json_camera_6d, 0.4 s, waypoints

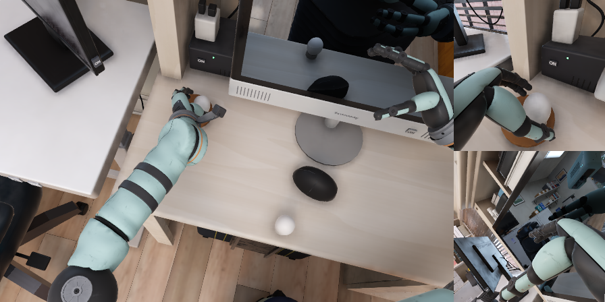R 222 -100 491, -99 -6 -9, 4 -99 17, 81, tips 13 -10 103, 18 89 104, 3 90 105. L -64 -110 797, 43 -11 90, 68 69 -25, 66, tips 13 0 105, 18 -79 106, 3 -78 105. Camera 743, 6 -39 -92
{"right": {"position": [0.222, -0.100, 0.491], "rotation": [0.103, -0.160, -0.982, 0.045, -0.985, 0.166], "gripper": 0.081, "thumb": [0.013, -0.010, 0.103], "index": [0.018, 0.089, 0.104], "middle": [0.003, 0.090, 0.105]}, "left": {"position": [-0.064, -0.110, 0.797], "rotation": [0.587, -0.719, -0.371, 0.684, 0.686, -0.247], "gripper": 0.066, "thumb": [0.013, 0.000, 0.105], "index": [0.018, -0.079, 0.106], "middle": [0.003, -0.078, 0.105]}}

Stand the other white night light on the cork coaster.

{"right": {"position": [0.222, -0.100, 0.491], "rotation": [0.103, -0.159, -0.982, 0.045, -0.985, 0.164], "gripper": 0.081, "thumb": [0.013, -0.010, 0.103], "index": [0.018, 0.089, 0.104], "middle": [0.003, 0.090, 0.105]}, "left": {"position": [-0.079, -0.090, 0.736], "rotation": [0.625, -0.679, -0.385, 0.629, 0.730, -0.267], "gripper": 0.070, "thumb": [0.013, 0.003, 0.104], "index": [0.018, -0.081, 0.105], "middle": [0.003, -0.080, 0.105]}}
